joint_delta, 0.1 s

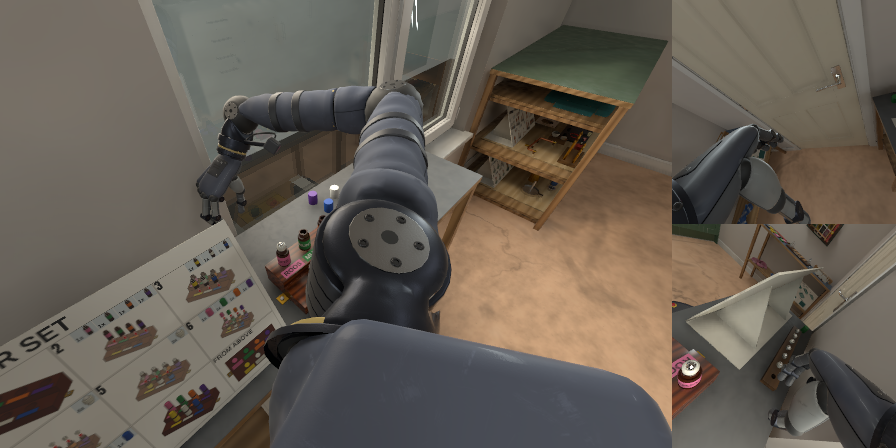R joints 100 92 -110 89 127 -70 -80, 410 -490 157, 0 0 -100, 39 92 0, 40, tips 15 19 125, 23 74 126, 6 74 125, -10 40 65, -22 39 59. L joints 104 67 -54 113 88 -107 43, 440 320 475, 0 0 -100, -100 0 0, 96, tips 15 12 123, 21 -106 124, 4 -106 125, -13 -107 122, -28 -104 102. Torso joints 711. Base. Head -77 46. Camera 68 -79 624, 15 -68 -72, -97 -22 0

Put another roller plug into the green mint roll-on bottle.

R484442503510504544539500t500500500r500500500l500500500 L500500500501501500500500 E500500
